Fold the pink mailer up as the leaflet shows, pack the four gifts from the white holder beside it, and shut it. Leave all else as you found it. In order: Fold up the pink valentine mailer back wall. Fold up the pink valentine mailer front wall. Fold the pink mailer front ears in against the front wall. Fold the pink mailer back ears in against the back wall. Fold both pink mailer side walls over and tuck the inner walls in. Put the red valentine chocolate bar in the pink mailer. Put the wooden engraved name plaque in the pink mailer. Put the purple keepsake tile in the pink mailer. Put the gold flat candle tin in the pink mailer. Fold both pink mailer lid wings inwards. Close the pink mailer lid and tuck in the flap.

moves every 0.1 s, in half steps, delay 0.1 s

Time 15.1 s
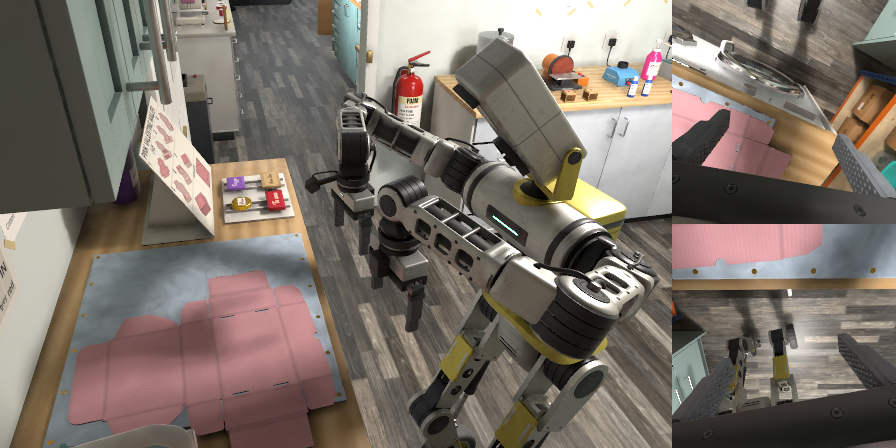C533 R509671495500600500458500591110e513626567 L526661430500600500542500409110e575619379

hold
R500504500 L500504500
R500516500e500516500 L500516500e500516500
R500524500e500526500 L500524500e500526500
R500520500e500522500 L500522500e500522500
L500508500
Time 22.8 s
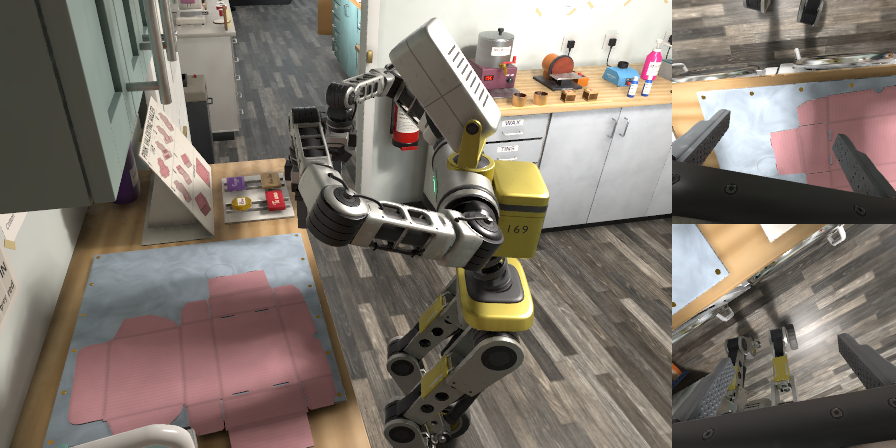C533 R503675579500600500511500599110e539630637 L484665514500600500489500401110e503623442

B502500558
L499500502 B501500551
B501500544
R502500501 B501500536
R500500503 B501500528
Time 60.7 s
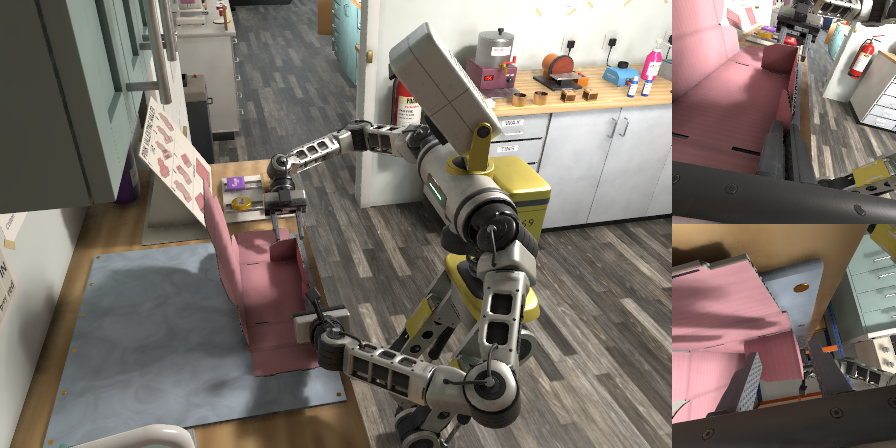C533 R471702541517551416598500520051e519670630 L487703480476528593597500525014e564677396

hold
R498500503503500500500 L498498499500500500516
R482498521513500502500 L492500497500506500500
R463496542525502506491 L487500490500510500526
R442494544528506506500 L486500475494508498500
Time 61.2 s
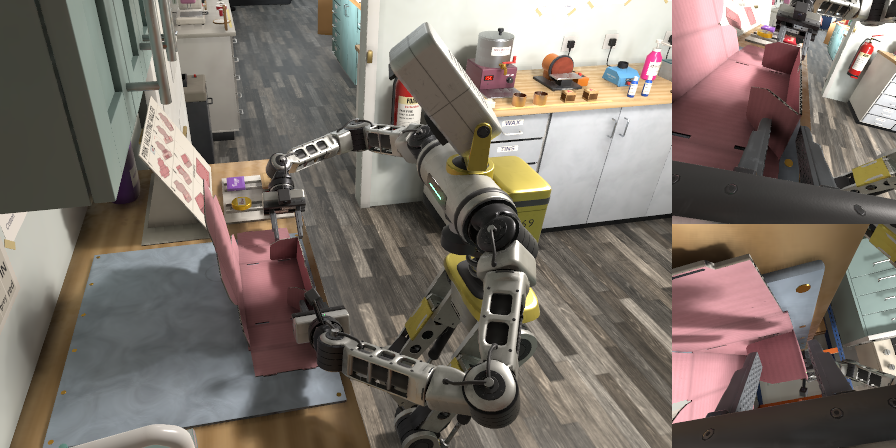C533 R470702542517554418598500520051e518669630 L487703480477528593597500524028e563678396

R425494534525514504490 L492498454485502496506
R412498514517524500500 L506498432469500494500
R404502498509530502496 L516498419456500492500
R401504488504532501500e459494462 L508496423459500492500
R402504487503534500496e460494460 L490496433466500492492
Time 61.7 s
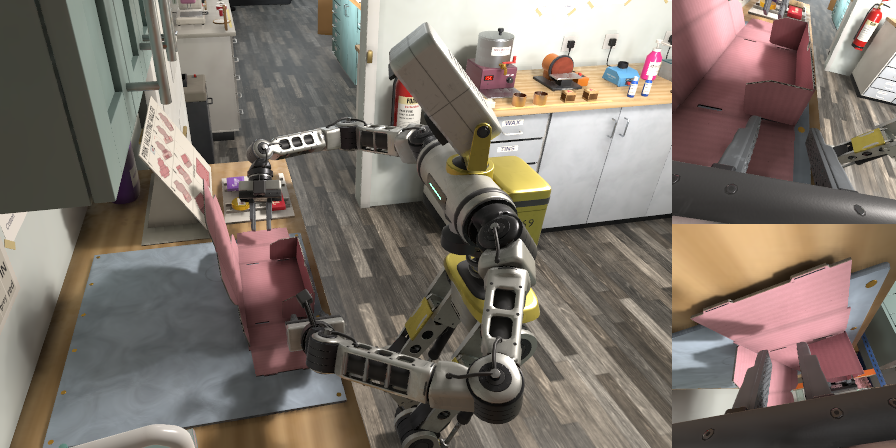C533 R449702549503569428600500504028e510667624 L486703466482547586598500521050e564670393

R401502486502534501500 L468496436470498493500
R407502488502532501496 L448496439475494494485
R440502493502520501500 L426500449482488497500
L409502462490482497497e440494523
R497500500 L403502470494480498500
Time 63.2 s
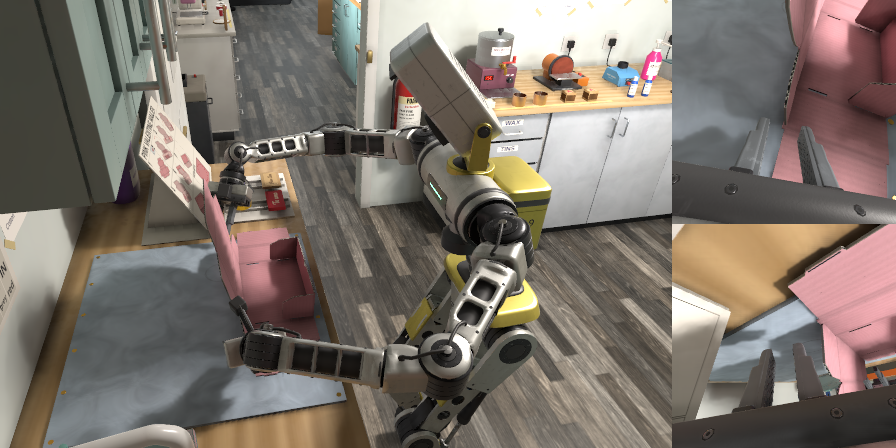C533 R425702546484571431597500478020e500666613 L456703452474560576594499533032e543667401

R501500488493498502506 L466502622561520518495
R511502466484500505500 L486502575538512513500
R522502451476500505525 L504500528514504505476
R548502473480500503500 L510498503
R568500499486498502522
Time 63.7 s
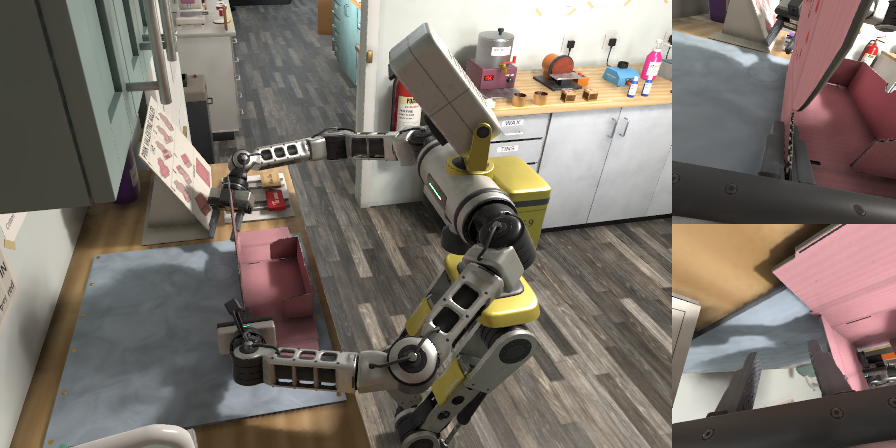C533 R428702539483561422598500479050e502669613 L452703473480527594598500521002e534682415

R566500489479486504500
R551502458466472505500
R535504436463458502500
R524504428466450499500
R517500428473456500500
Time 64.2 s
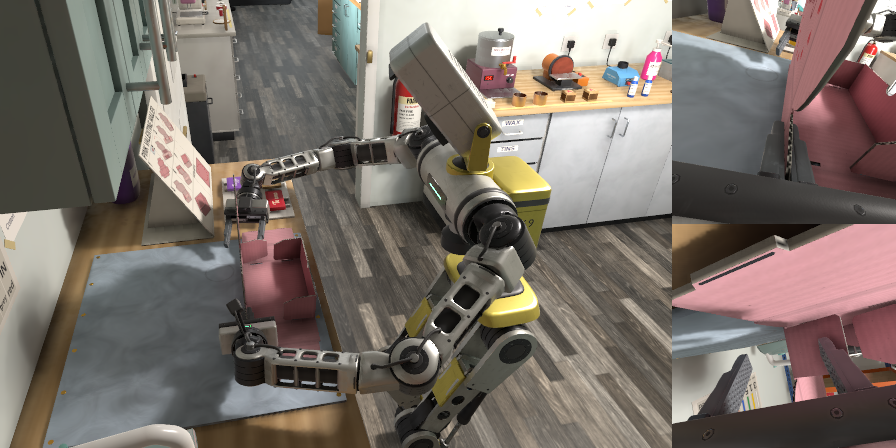C533 R442703531502539408600500502072e507678616 L452703472480528594598500521002e535682414

R512500437481468498492
R502500461491480498500
R490500483498488499460
R488500496500494500500
R491500498500496500466 L500500500500500500514
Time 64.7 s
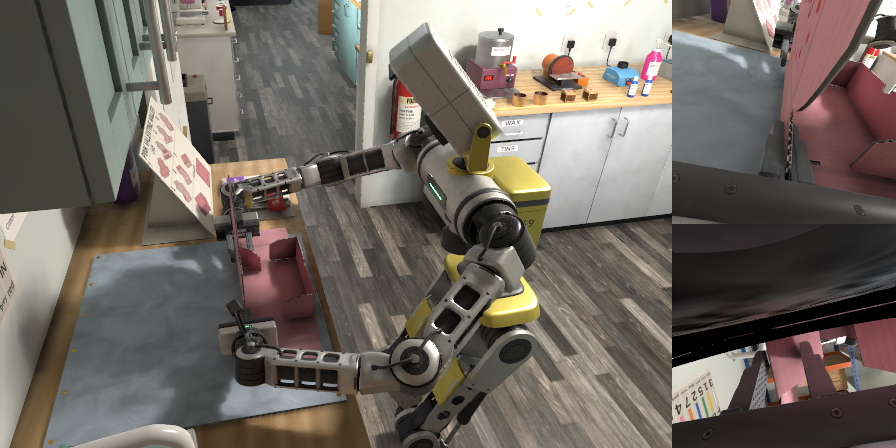C533 R444703520524527407597500525034e498681596 L452703472479527594598500522002e535682414

R493502500 L501500498
L502500487494500498500
R500500500 L511498448472502494500
L520496407448496489500
L524496385440472483500
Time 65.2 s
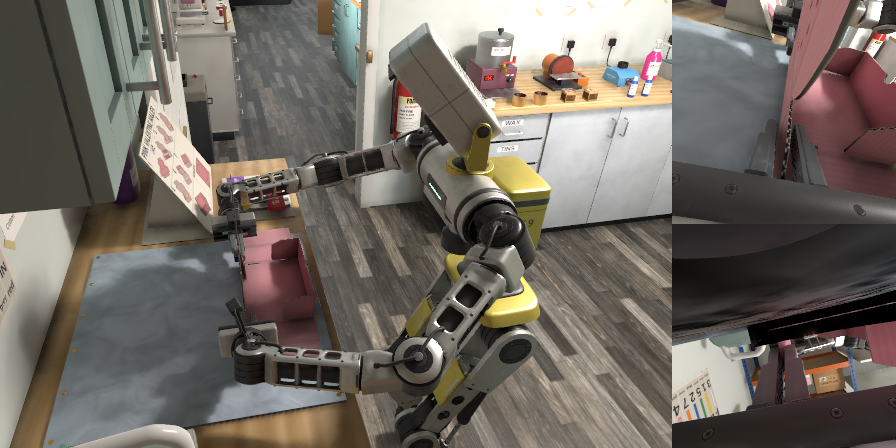C533 R442703519526527407596500527004e496680593 L453703468480536591598499521016e536679412

L517498388444448481504
L477498420467442488500
L436498465491452496506
L442502514511472506500
L478502546519490514524e503516502
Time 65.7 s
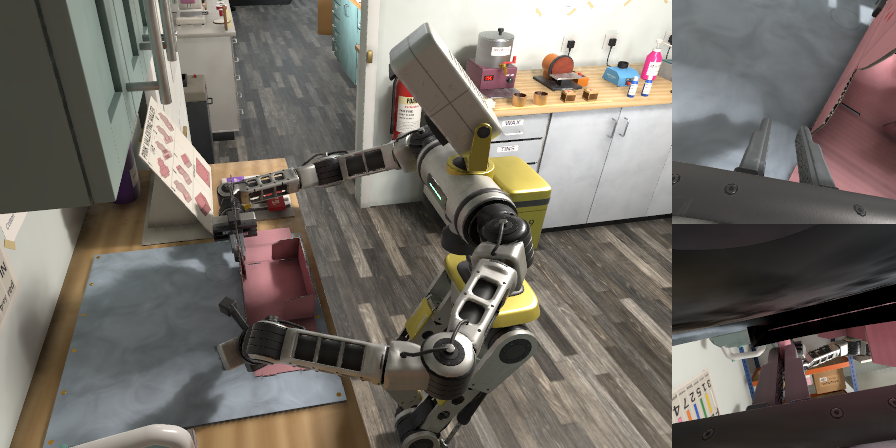C533 R442703519525527407596500526004e496680594 L448702445457568559581500559026e544666400

R500500500502500501500 L529502544516498512500
L562500531511502508522
L556500539519514512500
L531502558530528517500
R497502500 L506504572534542518500
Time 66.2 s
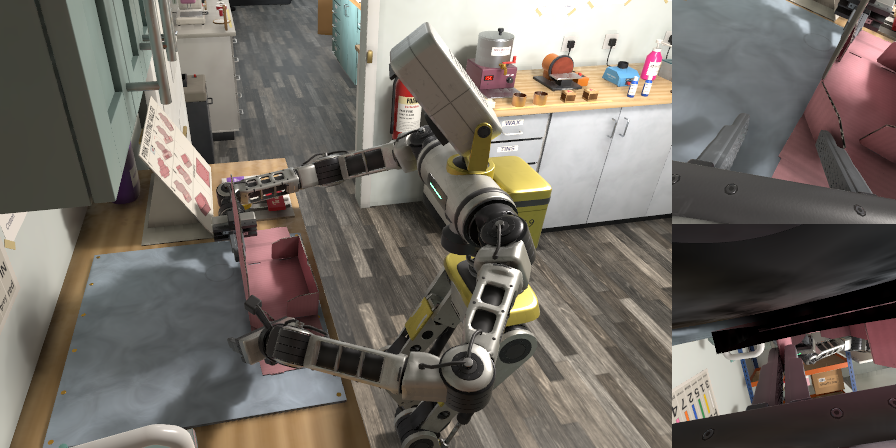C533 R442703519526528407596500527004e496680593 L457703457453551572583500555072e552670397

L492502577531550516500
L485500574524544511500
L483500562518532506492
L484500535509520502500
R502500501500500500524 L484500511502512501468
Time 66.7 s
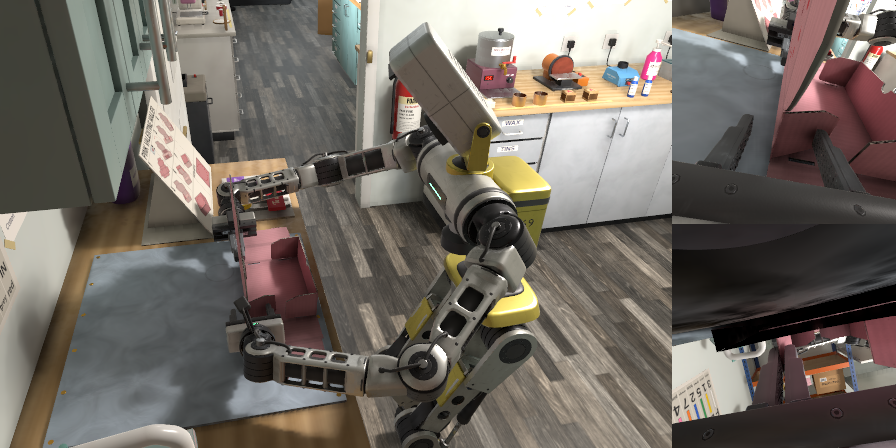C533 R442703520525527407596500526004e496680594 L455703474478529593597500523064e538682411

R506502502500506500500 L488500499500508500500
R514502508502510501540 L492500497500504500466
R514498528506508502500
R507498548515502504506
R492498567531500506500
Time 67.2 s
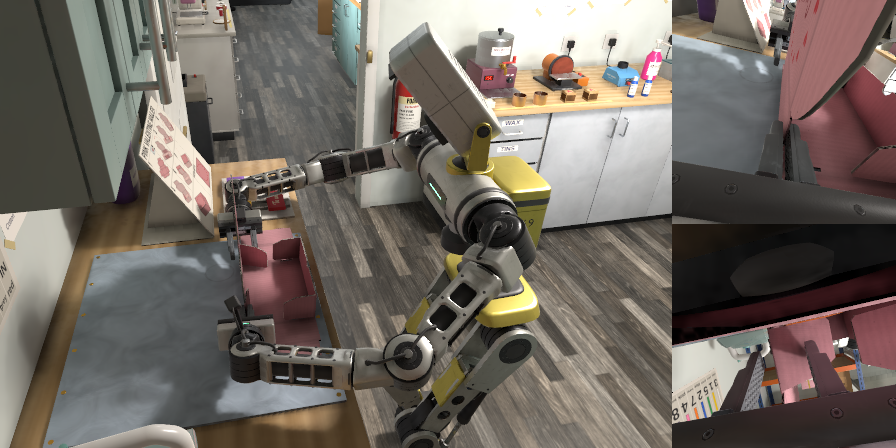C533 R444703522520529407598500521044e500681601 L452703475484527595599500516005e532681417

R481498576541500508500
R486498552528500506500
R496500519
hold
hold
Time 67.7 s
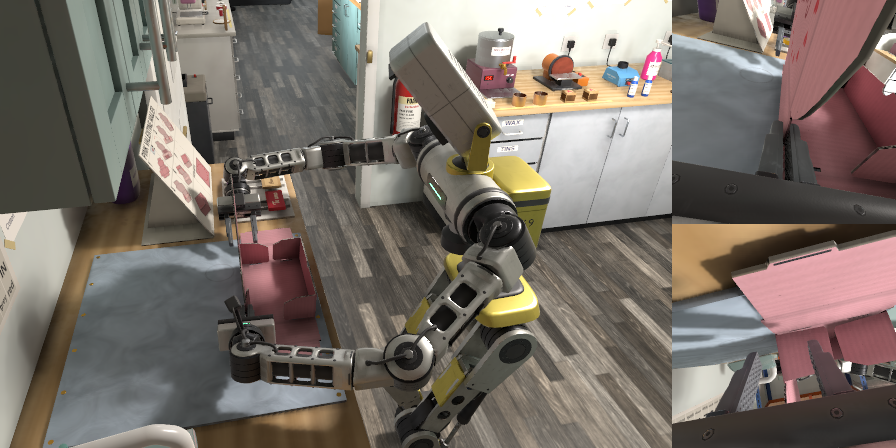C533 R442703536518551416598500521050e500674607 L452703475484527595599500516005e533681416

L498500499500500500510
L500500500500500500507
L499500502
hold
R501498506504492505500 L502500501500500500516
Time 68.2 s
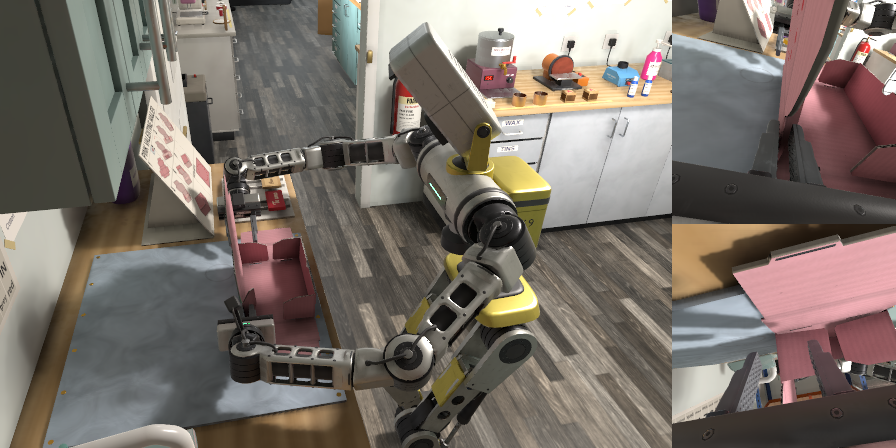C533 R442703536518551416598500521050e499674607 L452703475484527595599500517012e532681416

R504490528516468522500 L508502499500494500500
R506480549525446536491 L516500492497490500532
R508476559529438542500 L525500476491492498500
R510480560530436540492 L525498456484498495506
R510486557530436540500 L520498433468500493500
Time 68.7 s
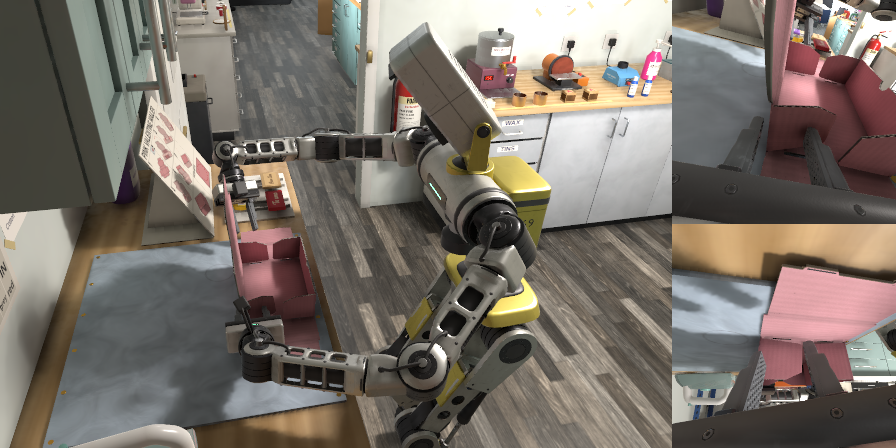C533 R443699546531571437580517558033e495666603 L456703471479532593598500522050e538681411

R509492554530434543492 L517494420455508496500
R509500552530436543500 L523488430453532510500
R510508547529436542491 L529482444454554521492
R512516544530436540500 L532480451456562525500
R512518544530436540493 L532480451456564525491
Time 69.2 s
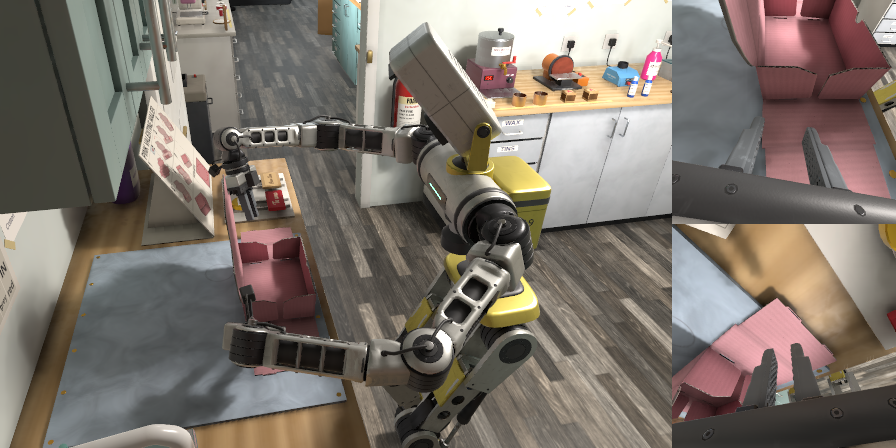C533 R446699560524595478524516596016e495658605 L462700454497565576599513493042e537669406

R512518541529438542500e526490545 L530484453455566526500
R509518534525446536491e528492543 L530490457455566526492
R506510519514468521500e516496525 L530500460456566525500
Re505500506 L530508460456564525492
R500500500 L529514464456564525500
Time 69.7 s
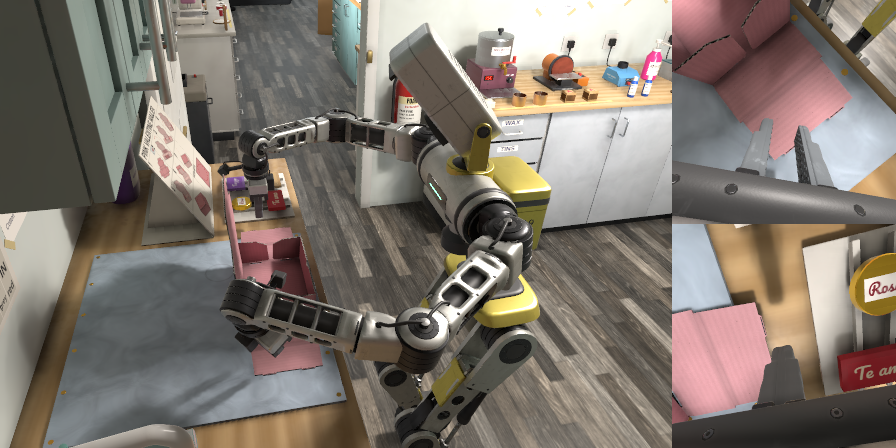C533 R448702568499600504478496598000e501656615 L471698441513591539571519432017e533659407

L528520469456564525492
L527522468458562526500
L523518472462554524492
L515510484478532513500
hold
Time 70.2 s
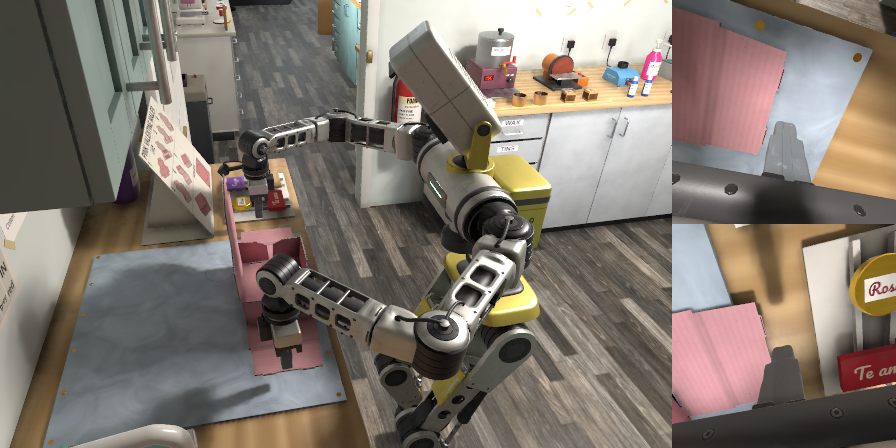C533 R448702568499600504479496598000e501656615 L478703433501600497523497403000e540655401

hold
hold
hold
R506526499 L498526503500502500500
R510548497500502500500 L496548505
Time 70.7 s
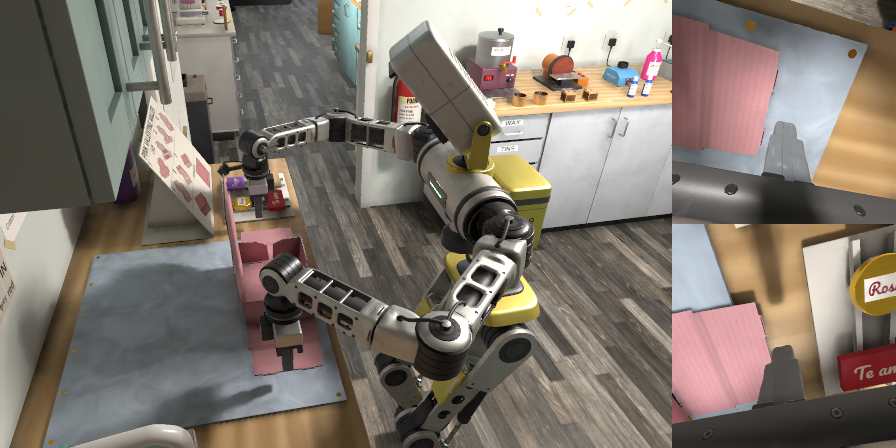C533 R448703568499600504479496598000e501656615 L478703433500600496521496402000e541655401

R508546499500504500500 L498546503500502500500
R507526498 L498526503
R507514490 L496512509
R505506484 L495504516
R502498487 L496498515
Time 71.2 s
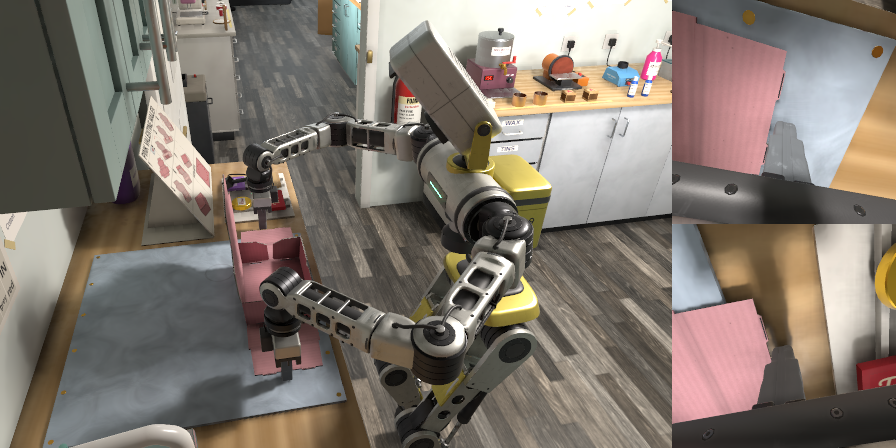C533 R451711567499600504480496598000e502659616 L477711435500600496520496402000e540659402

R501490496 L498492509
R499478494496500499500 L500478507504500501500
R502466491491500498500 L498466509509502502500
R503458482485498496500 L495458516515502504500
R505454474481498496500 L495454526518500503500
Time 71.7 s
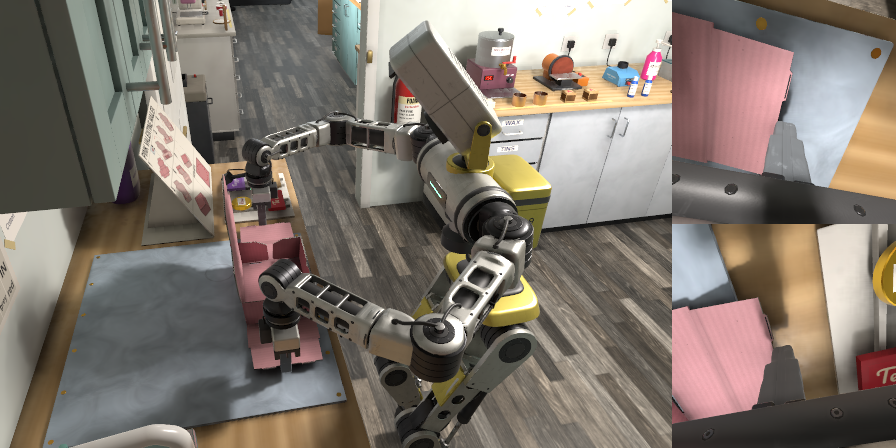C533 R451706565500600500481500598000e501658616 L476706436500600500520500402000e540657402

R508456463480500497500 L494454538520500503500
R507462460480500497500 L493462540522500504500
R501492488476500495500 L497492510525500506500
R494524525472500494500 L505524474528500506500
R492542541470500493500 L508540459529500504500
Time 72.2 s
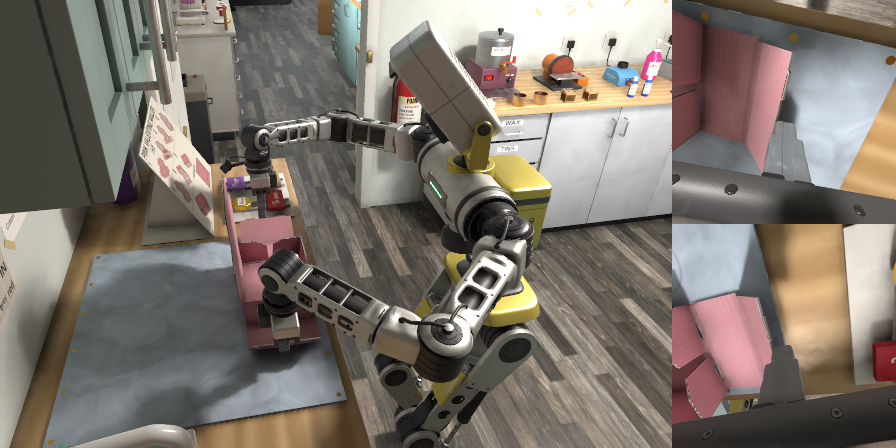C533 R452699561504598482481519596000e502657617 L476699441496598519520519404000e541656401

R493542540472500494500 L506542462526500505500
R495540524480500497500 L505542476519500504500
R500538507488500499500 L502538491513500502500
R500524500 L500524500506500502500
R500508500
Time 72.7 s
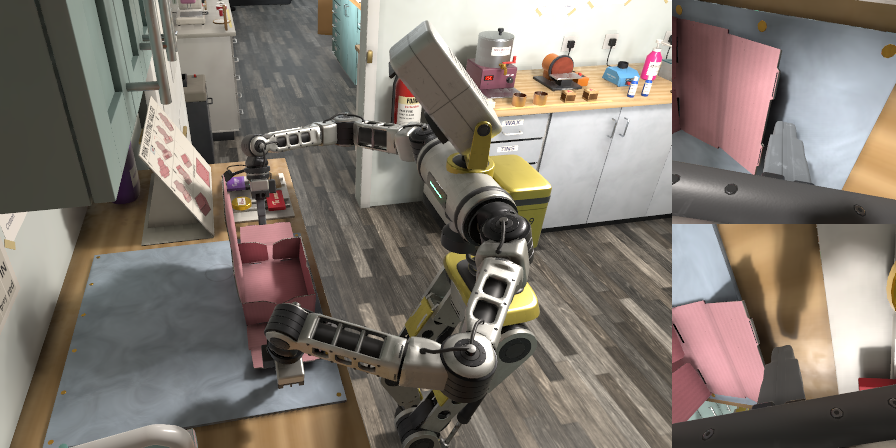C533 R450710567507593464482537591000e508662623 L477710434493593537519537409000e551662396

hold
hold
R503500482491500498500 L498500513507500500500
R507498468481500496500 L495496526518500503500
R506482469468500493500 L495482526535500506500
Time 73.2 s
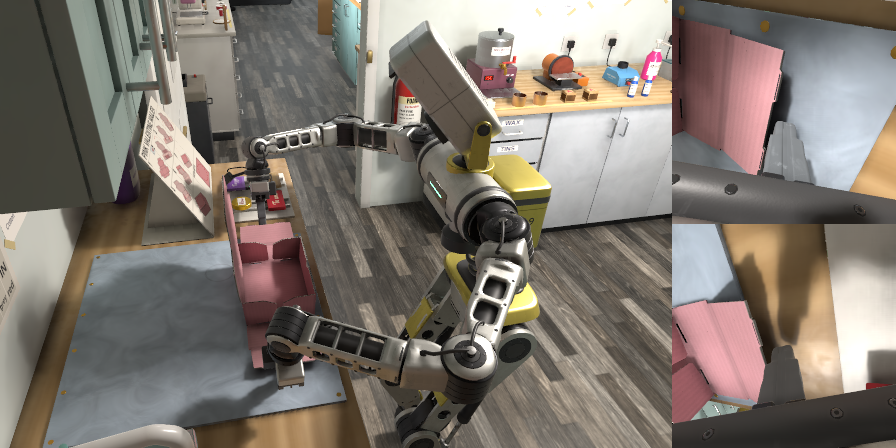C533 R451710565508591460482541589000e509663623 L477710436492591540518541411000e551663396

R504462478456500492500 L496464519546500509500
R507446468460500493500 L494446531538500509500e509502494
R508436456475500496500e497492500 L490436543524500505500e494490498
R511430446496500499500e486478492 L489430554504500501500
R512430441512500501500e473468480 L487430560487500498500
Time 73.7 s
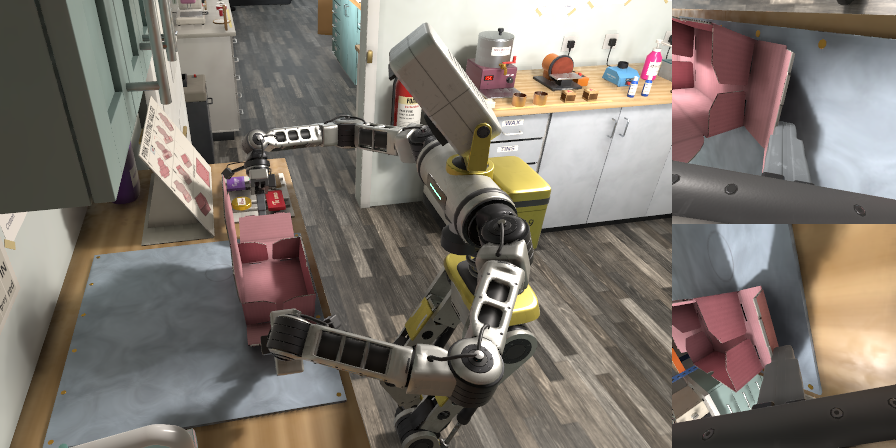C533 R453697556513576436485565574000e510665624 L475698445487575564515566426000e553664395

R514438435526500505500e460468463 L487438568472500494500
R513450430537500508500e453460450 L486452572463500492500
R515466424541500508500e448458436 L484466575460500493500
R514480425538500509500 L486480572462500491500
R510500447526500505500 L490500550474500495500
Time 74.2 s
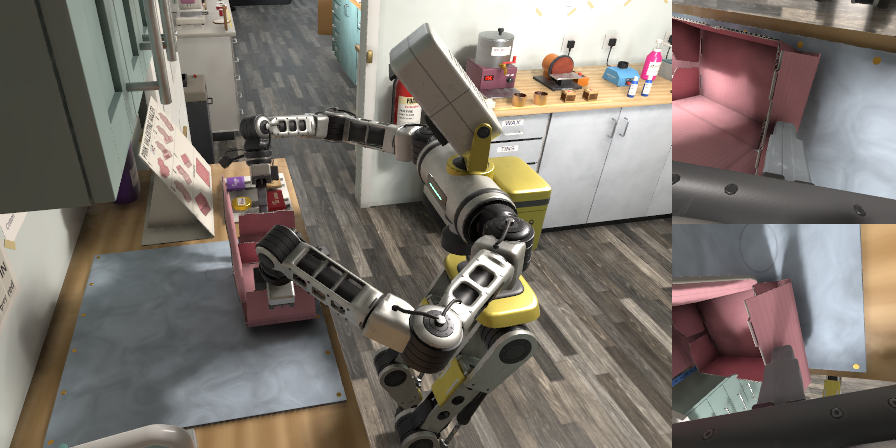C533 R456684539508590457482544588000e499655613 L472684461491590544517545412000e537654403

R504518475512500501533 L495520526488500499533
R503534490500500500500 L498536513
R502542491496500499540 L497542510503500500540
R502542487494500498533 L496542515507500500533
R503536480494500498500 L494534521507500500500
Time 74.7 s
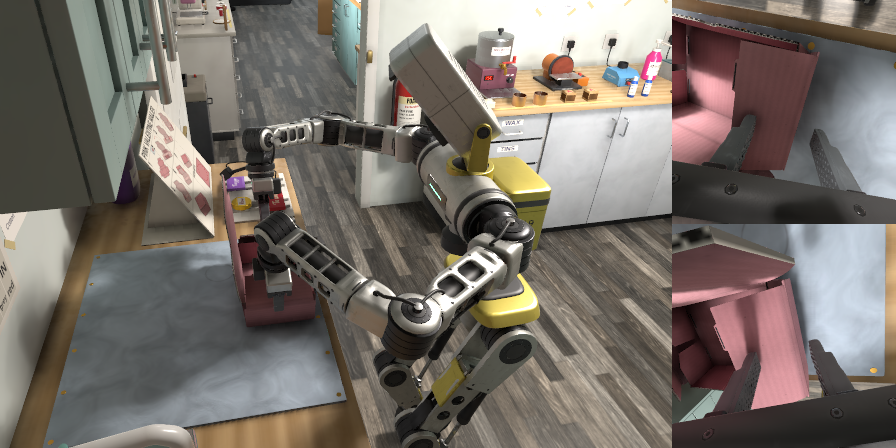C533 R458688531506594467482534592053e495654606 L470689470493594533518534408059e530653410

R503526472500500500500 L495524526498500499500
R504516471510500503479 L494516528490500497479
R503516482520500503500 L497514518481500496500
R500520497525500504493 L499520504474500495490
R498522503526500505500 L498522499474500495500
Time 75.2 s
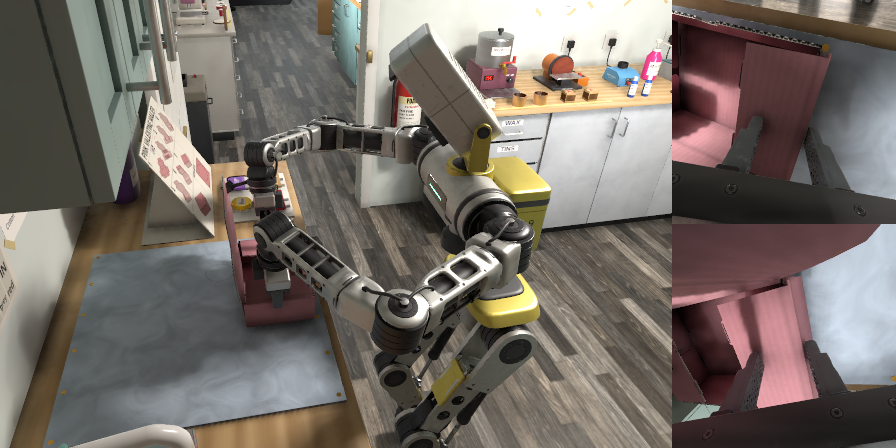C533 R459695524505596473481527594045e492656601 L469695476495596527519527406044e526655414

R499522504524500505497 L500522497478500496497
R498514503513500502500 L501514496487500498500
R499508502 L500506497
hold
hold
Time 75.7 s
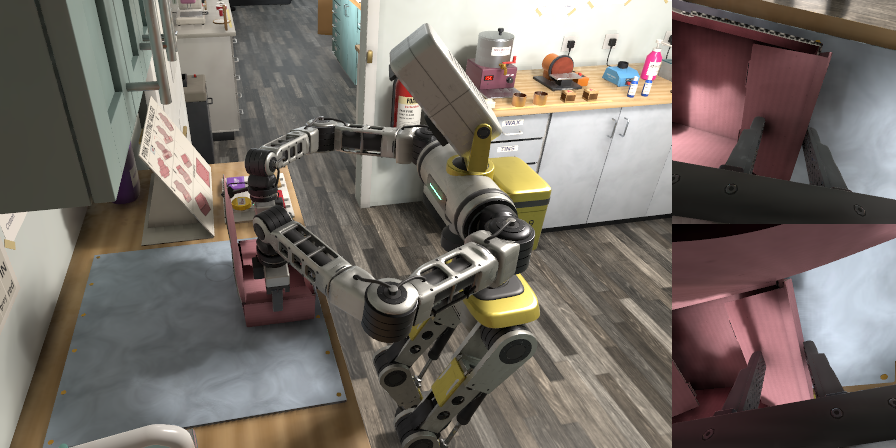C533 R459698525503599486481514597042e490654596 L469698476497599514520514403041e522653419

R499512504512500501500 L500510497490500497500
R498518506520500507494 L499518494481500498494
R496526505515500526500 L499526494477500518500
R495530504507502548500 L498530493474498541500
R495530504498502556500 L496528495478498553500
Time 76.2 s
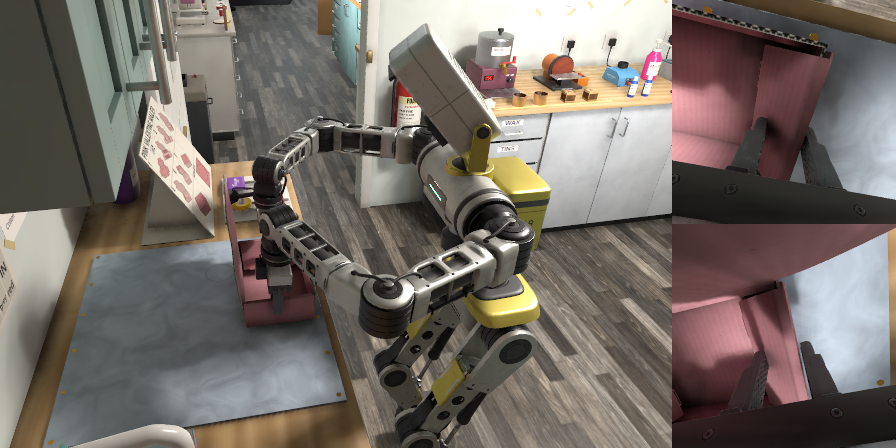C533 R458701525489599495480502598036e490653594 L469702475488599501519503402036e521652420

R493528502491500558497 L495526496485500556497
R493522502489500554500 L494522495489500554500
R496512505490500547497 L496514495491500548497
R497504508493500530500 L499504492496500529500
R497500510499500512490 L502500487497500510490
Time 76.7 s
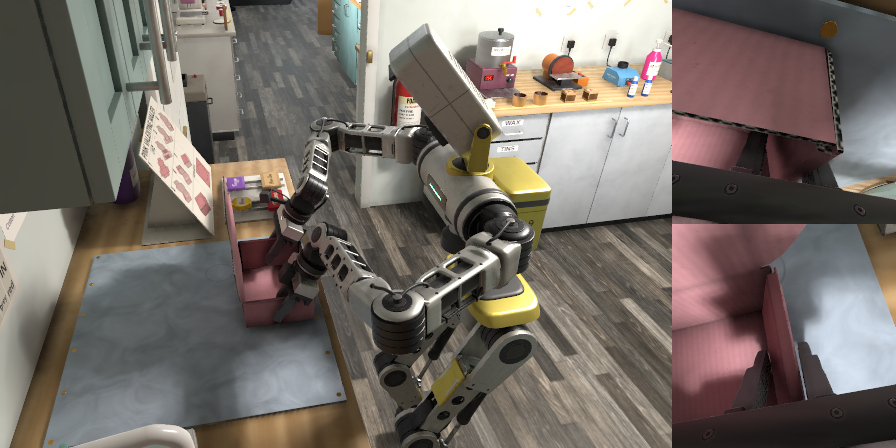C533 R457706526444582488480501598031e494658604 L468706474443582489519501402030e526655414

R496498512 L501498486
R496500512504502498490 L500500487497498498490
R496500512504502498490 L498500489497498498490
R498502506503500500492 L499502494497500498492
R498502503503500500493 L499502494497500498493
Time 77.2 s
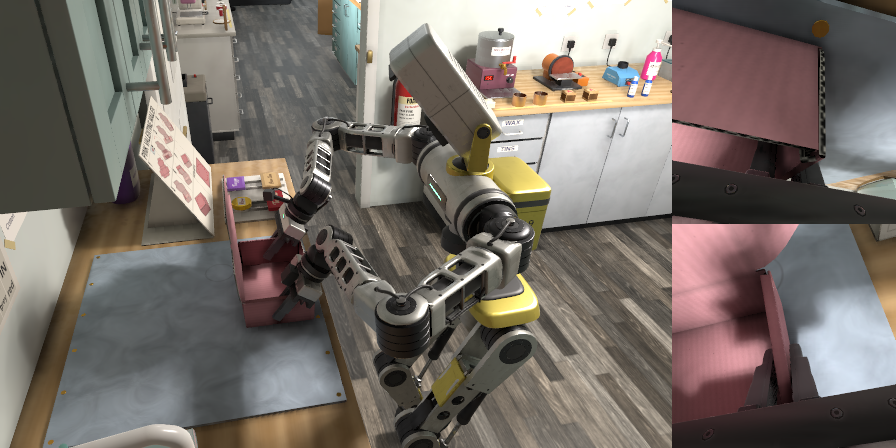C533 R457706527442581487480501598014e495658606 L468706473442581490519501402014e528655412

R500502500503500500495 L500502500498500499495
hold
hold
hold
R499508502500500500506 L498508499501500498506
R499514502 L500514497
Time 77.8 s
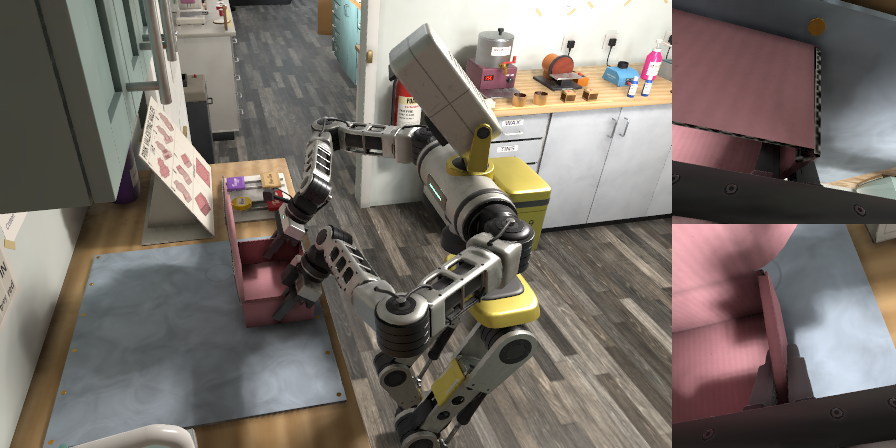C533 R457706528442581489481500598009e495658606 L468706472442581488520500402008e528655412

R499522502 L500522497
R500528503 L500528497
R500536503 L500534497
R500540503 L500540497500500497500
R500540503501500496500 L500540497
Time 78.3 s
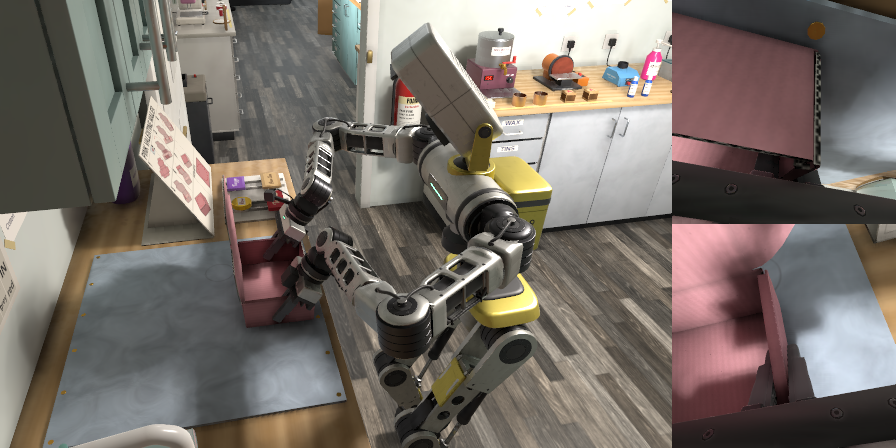C533 R457707528441580488481500598009e495659606 L468707472442580489520501402010e528656412

R499542502501500496510 L500542497500500497510
R499544504502500497503 L499544494498500499503
R498542506 L499542492
R495540506
L496540492498500503500
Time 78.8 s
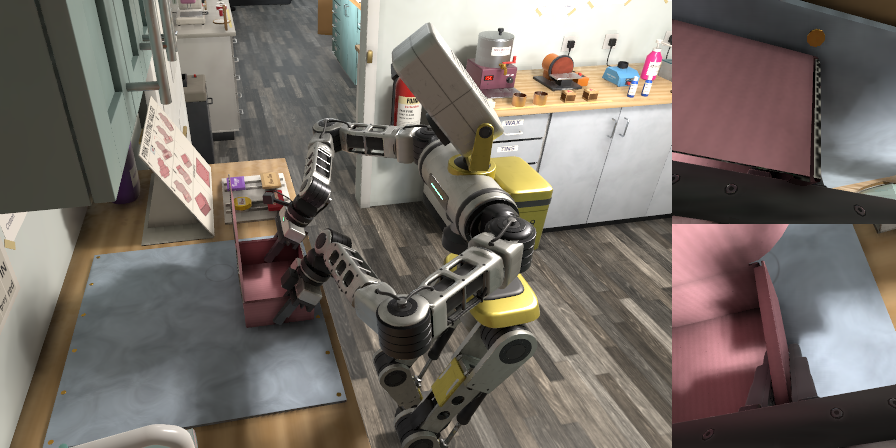C533 R457708528444582489481500598013e495659605 L468708473444582489520501402012e528657412

L496538492
hold
hold
hold
R493506502500500507507 L494508495497500508507
R500474500 L498476499
